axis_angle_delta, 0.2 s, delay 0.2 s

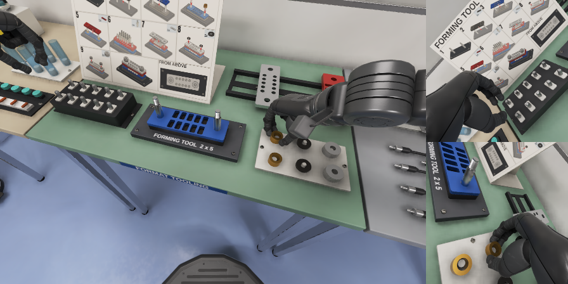R 442 -154 24, 0 0 -100, 88 47 0, 21, tips 15 27 124, 24 63 125, 6 63 125, -10 40 65, -21 39 59. L 555 399 142, 6 -4 -100, -85 52 -7, 18, tips 15 -31 124, 24 -64 126, 6 -63 125, -10 -40 66, -21 -39 60. Camera 160 1 395, 58 0 -82, 0 -100 0

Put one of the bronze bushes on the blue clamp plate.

right position: 0.0 -0.1 0.9; gripper: 0.5; thumb: 0.2 2.1 -0.7; index: -0.2 -0.9 -0.3; middle: 0.0 -0.8 -0.4; ring: 0.0 0.0 -0.4; little: 0.1 0.0 -0.4
left position: 0.0 0.0 0.0; gripper: 1.8; thumb: 0.0 0.0 0.0; index: 0.0 0.0 0.0; middle: 0.0 0.0 0.0; ring: 0.0 0.0 0.0; little: 0.0 0.0 0.0
